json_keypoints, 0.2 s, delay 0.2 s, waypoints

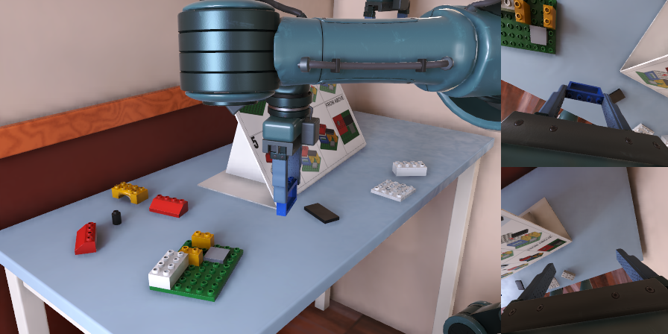R 539 -238 245, -1 1 -100, 0 -100 -1, 110. L 329 277 89, 0 -1 -100, 49 -87 1, 63. Base. Camera -191 785 414, 71 -59 -37, -64 -77 0
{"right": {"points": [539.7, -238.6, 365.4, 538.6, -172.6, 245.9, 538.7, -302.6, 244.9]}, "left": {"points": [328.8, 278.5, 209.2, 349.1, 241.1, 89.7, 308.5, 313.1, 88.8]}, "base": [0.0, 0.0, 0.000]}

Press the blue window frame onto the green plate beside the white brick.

{"right": {"points": [538.5, -238.0, 365.6, 538.5, -173.0, 245.6, 538.5, -303.0, 245.6]}, "left": {"points": [318.9, 376.4, 226.6, 335.3, 343.9, 106.6, 302.4, 408.8, 106.6]}, "base": [-0.2, -0.2, 0.000]}
